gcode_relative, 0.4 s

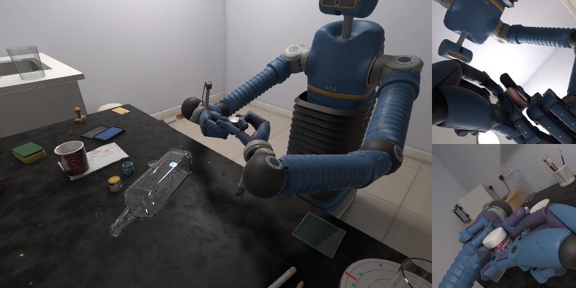R 875 53 159, -37 93 -5, 92 38 8, 12, tips 16 27 145, 15 69 142, 6 38 69, -10 36 57. L 901 38 186, -9 -98 16, 100 -9 0, 34, tips 14 -6 144, 15 -74 142, 6 -35 80, -9 -31 70. Camera 1340 444 459, -59 -63 -50, -72 69 -1

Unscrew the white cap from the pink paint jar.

T1 G91 G1 X0.0 Y0.2 Z0.0 A0.0 B0.0 C0.0 S0.0
T2 G91 G1 X-0.3 Y0.0 Z-0.2 A0.0 B0.0 C0.0 S12.7
T2 M100 (thumb) -0.8 -3.3 0.4
T2 M100 (index) 0.0 6.5 0.0
